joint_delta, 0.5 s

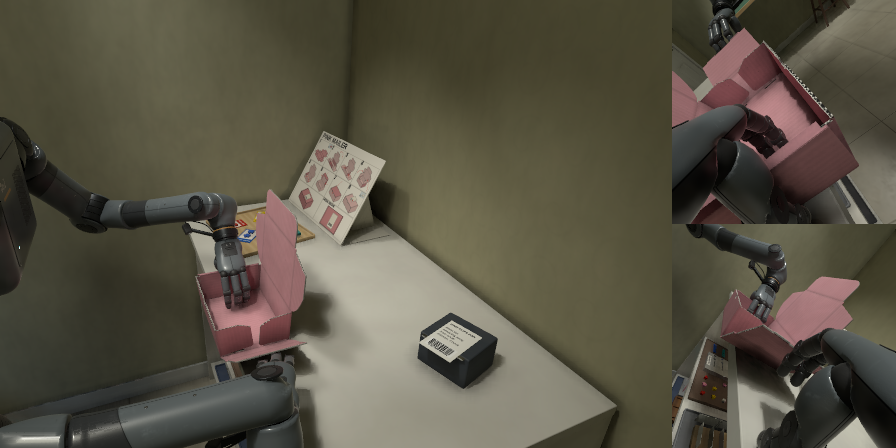R joints 3 56 -1 86 124 -73 -85, 496 -336 46, 18 50 -85, 27 80 53, 60, tips 17 9 123, 27 85 125, 6 85 124, -16 86 121. L joints 24 29 -31 103 65 -79 -47, 505 59 19, 2 -1 -100, -1 100 -1, 61, tips 16 -9 124, 27 -87 125, 6 -85 124, -16 -85 121. Torso joints 632. Base. Camera 327 -946 681, 39 82 -42, 91 -41 3

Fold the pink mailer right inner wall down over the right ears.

R501458507511525495491499t500500500i500500500m500500500r500500500 L503500489484490495502484t500500500i500503500m500508501r500500500 B500500500
